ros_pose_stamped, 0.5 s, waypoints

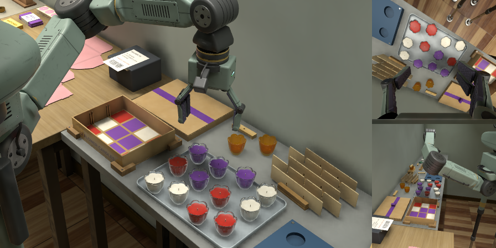R 514 -325 201, 0 0 -100, -16 99 0, 101. Base. Camera -364 -751 877, 72 39 -58, 48 -87 0
pose: {position: {x: 0.5140, y: -0.3251, z: 0.2015}, orientation: {x: 0.080, y: -0.997, z: -0.002, w: 0.002}}
gripper: {position: 0.1009}
base: {forward: 0.0000, left: 0.0000, turn_left: 0.000}

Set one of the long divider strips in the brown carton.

pose: {position: {x: 0.5582, y: -0.4069, z: 0.1744}, orientation: {x: 0.262, y: -0.965, z: 0.000, w: -0.001}}
gripper: {position: 0.0381}
base: {forward: -0.0001, left: 0.0003, turn_left: 0.000}
